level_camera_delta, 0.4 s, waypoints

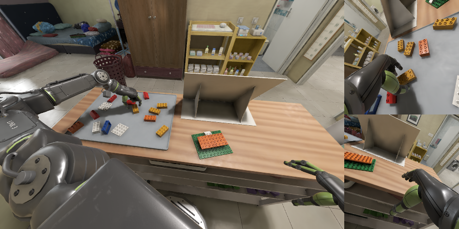R 406 437 97, -24 91 34, 24 -29 93, 96, tips 15 -12 123, 21 106 124, 4 106 125, -13 107 122, -28 104 102. L -226 462 503, 1 100 0, -93 1 -38, 32, tips 15 -14 125, 15 -79 125, 6 -44 74, -10 -40 66, -22 -40 59. Base. Head 33 47. Camera 509, 0 73 68, 100 0 0

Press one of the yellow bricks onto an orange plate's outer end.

R500500500500500500500 L500514501500500500483t501486498i501517498m500500498r500500498l501500498 B500500500
